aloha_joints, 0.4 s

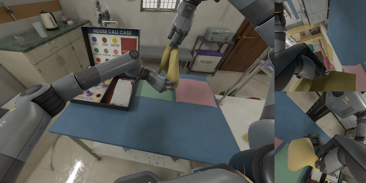R joints 93 75 -57 83 128 -111 -111, 561 -275 344, 41 6 -91, -80 51 -33, 0, tips 18 40 122, 24 55 125, 6 52 123, -14 43 56. L joints 78 21 -64 77 143 -57 -146, 477 -261 157, 13 -91 -39, 99 15 -1, 0, tips 16 -40 124, 24 -48 124, 6 -50 126, -14 -43 56. Torso joints 563. Base. Head -11 46. Camera 129 -16 519, 68 -14 -72, -20 -98 0
[1.366, 0.370, -1.111, 1.345, 2.502, -0.986, -2.550, 0.00, 0.016, -0.040, 0.124, 0.024, -0.048, 0.124, 0.006, -0.050, 0.126, -0.014, -0.043, 0.056, 1.629, 1.302, -1.000, 1.442, 2.241, -1.930, -1.945, 0.00, 0.018, 0.040, 0.122, 0.024, 0.055, 0.125, 0.006, 0.052, 0.123, -0.014, 0.043, 0.056, 0.563, 0.000, 0.000, 0.000, -0.200, 0.799]

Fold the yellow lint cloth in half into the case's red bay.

[1.357, 0.546, -1.134, 1.648, 2.371, -0.752, -2.272, 0.00, 0.019, -0.059, 0.117, 0.023, -0.039, 0.120, 0.006, -0.040, 0.120, -0.013, -0.043, 0.056, 1.620, 1.272, -1.011, 1.356, 2.257, -1.841, -1.785, 0.00, 0.019, 0.051, 0.118, 0.023, 0.046, 0.122, 0.006, 0.048, 0.121, -0.013, 0.042, 0.057, 0.563, 0.000, 0.000, 0.000, -0.200, 0.799]
